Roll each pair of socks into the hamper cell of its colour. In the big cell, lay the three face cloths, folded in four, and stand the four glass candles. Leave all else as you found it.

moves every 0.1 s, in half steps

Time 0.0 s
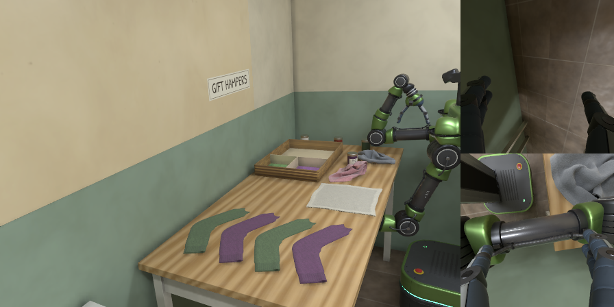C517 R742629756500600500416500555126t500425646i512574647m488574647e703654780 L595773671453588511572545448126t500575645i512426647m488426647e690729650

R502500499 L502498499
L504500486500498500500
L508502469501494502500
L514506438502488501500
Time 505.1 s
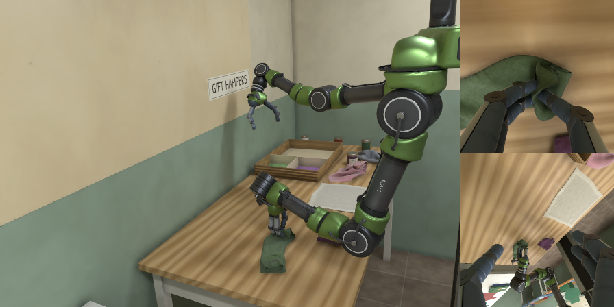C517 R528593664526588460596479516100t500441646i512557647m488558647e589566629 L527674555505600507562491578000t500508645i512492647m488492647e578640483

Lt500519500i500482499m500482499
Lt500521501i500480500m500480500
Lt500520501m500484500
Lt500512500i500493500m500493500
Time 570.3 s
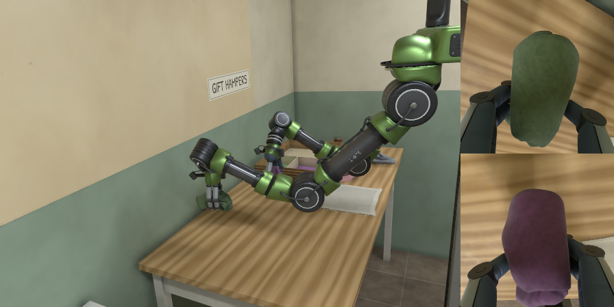C517 R528639597497600495551505586024t500479645i512520646m488521646e612627600 L472639552501600507522492597025t500521645i512479647m488479646e546616511

B500498500
B500497500
B501496500
B501495500
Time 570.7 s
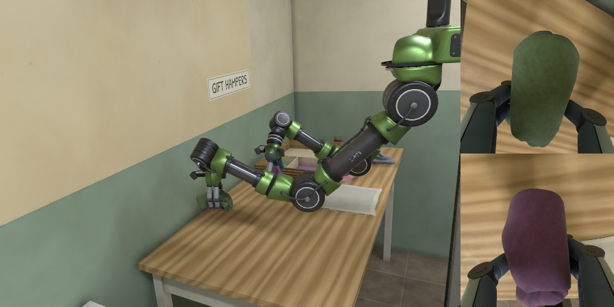C517 R528639598497600496551505586024t500479645i512520646m488521646e613627601 L473639553501600508522492597025t500521645i512479647m488479646e547616512

B501493500
B501492500
B501491500
B500491500
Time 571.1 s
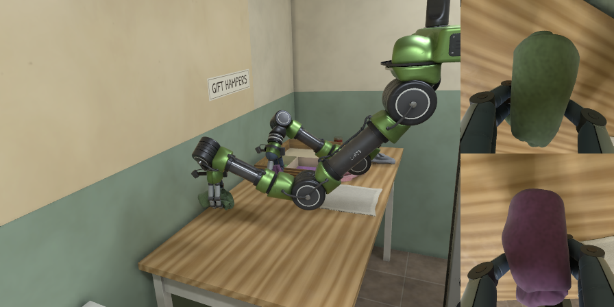C517 R530639601497600496551505586024t500479645i512520646m488521646e614627604 L474639556501600508522492597025t500521645i512479647m488479646e548616515

B500490500
B501490500
B502490500
B501490500
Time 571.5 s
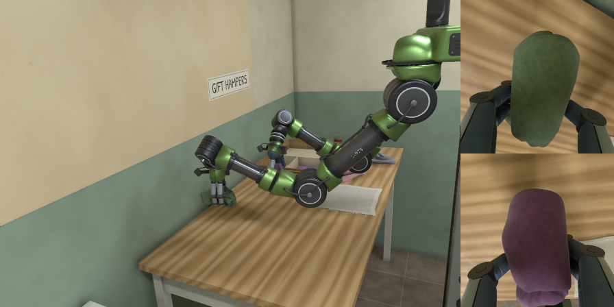C517 R532639605497600496551505586024t500479645i512520646m488521646e616627608 L476639560501600508522492597025t500521645i512479647m488479646e550616519

B501490500
B501491500
B501492500
B500493500
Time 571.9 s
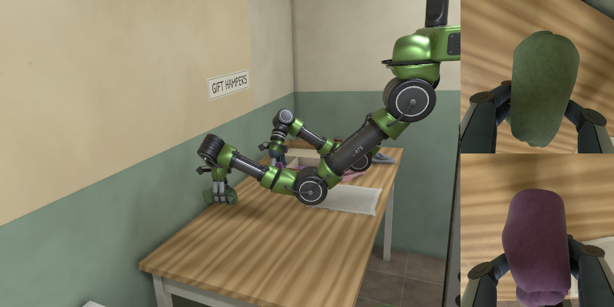C517 R533639609497600495551505586024t500479645i512520646m488521646e618627612 L477639564501600508522492597025t500521645i512479647m488479646e551616522

B500494500
B501495500
B501496500
hold
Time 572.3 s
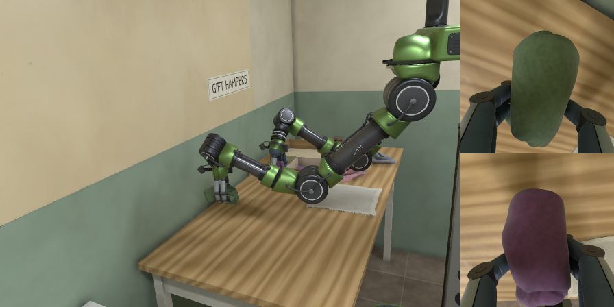C517 R534639611497600495551505586024t500479645i512520646m488521646e618627614 L478639566501600508522492597025t500521645i512479647m488479646e552616524

hold
B500499500
B500497500
B500496501
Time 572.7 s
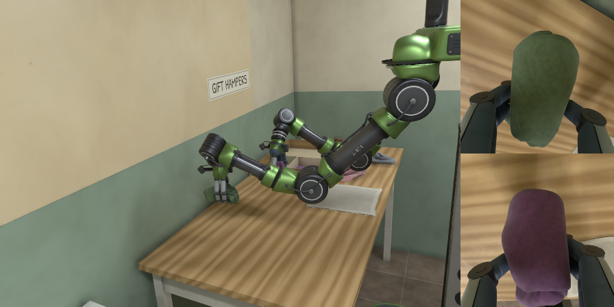C517 R534639611498600496551505586024t500479645i512520646m488521646e619627615 L478639566501600508522492597025t500521645i512479647m488479646e552616525

B501495500
B501493500
B501492500
B501492500
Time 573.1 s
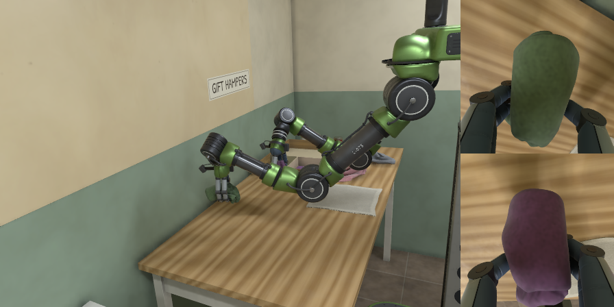C517 R535639614498600495551505586024t500479645i512520646m488521646e620627617 L479639569501600508521492597025t500521645i512479647m488479646e554616528

B501491500
B500490500
B501490500
B501490500
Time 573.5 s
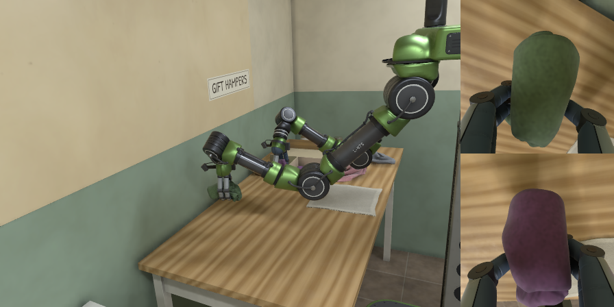C517 R537639618497600496551505586024t500479645i512520646m488521646e622627621 L481639573501600508521492597025t500521645i512479647m488479646e555616531

B501490500
B501490500
B501491500
B501491500
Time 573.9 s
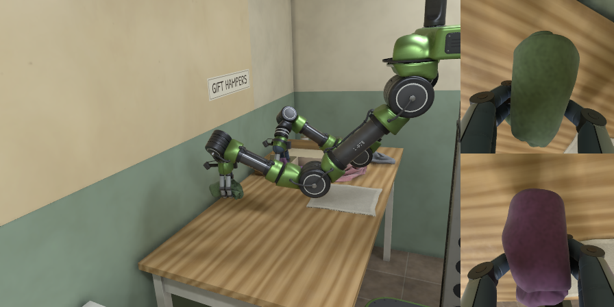C517 R539639622497600495551505586024t500479645i512520646m488521646e623627625 L483639577501600508521492597025t500521645i512479647m488479646e557616535

B501492500
B501494500
B500495500
B500496500
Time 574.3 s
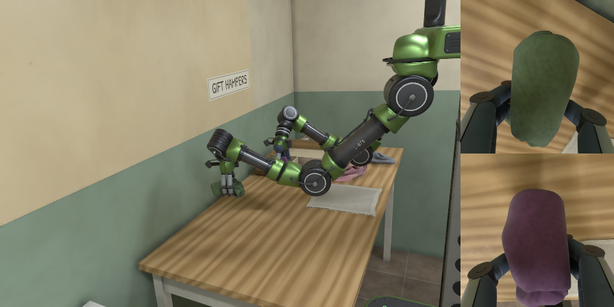C517 R540639624497600495551505586024t500479645i512520646m488521646e624627628 L484639579501600508521492597025t500521645i512479647m488479646e558616538

B500497500
hold
hold
B500498500
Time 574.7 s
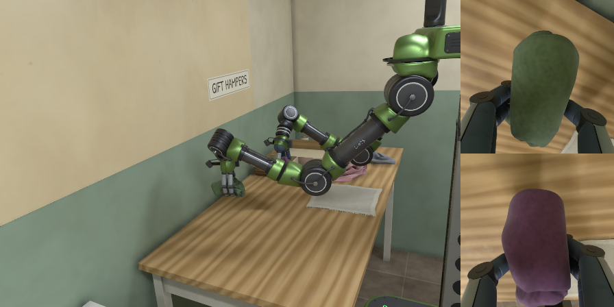C517 R540639625497600495551505586024t500479645i512520646m488521646e625627628 L485639580501600508521492597025t500521645i512479647m488479646e559616539

B501497500
B501495501
B501494500
B500492500
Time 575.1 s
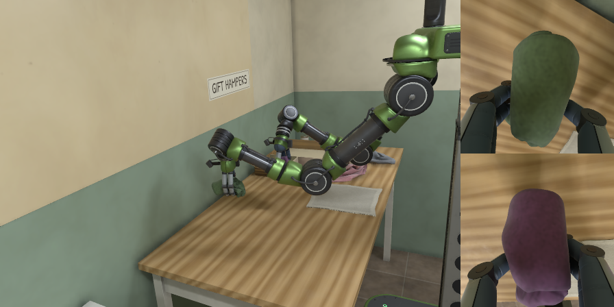C517 R541639627498600496551505586024t500479645i512520646m488521646e625627630 L485639582501600508521492597025t500521645i512479647m488479646e559616540

B501492500
B501491500
B501490500
B501490500
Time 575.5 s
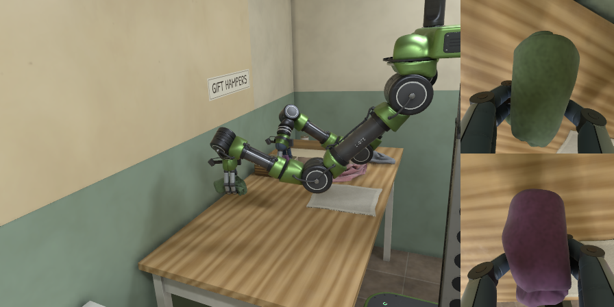C517 R543639630498600496551505586024t500479645i512520646m488521646e627627634 L487639585501600508521492597025t500521645i512479647m488479646e561616544

B501490500
B501490500
B501490500
B501491500
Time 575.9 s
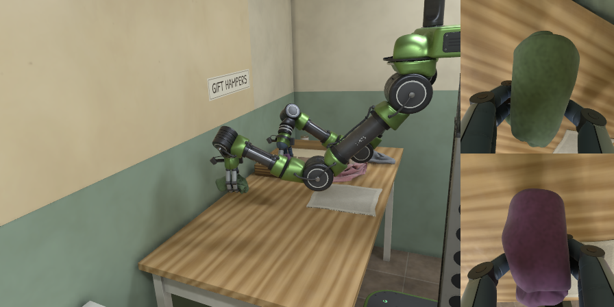C517 R544639634497600495551505586024t500479645i512520646m488521646e629627638 L489639589501600508521492597025t500521645i512479647m488479646e563616548

B501491500
B501492500
B500493500
B500495500
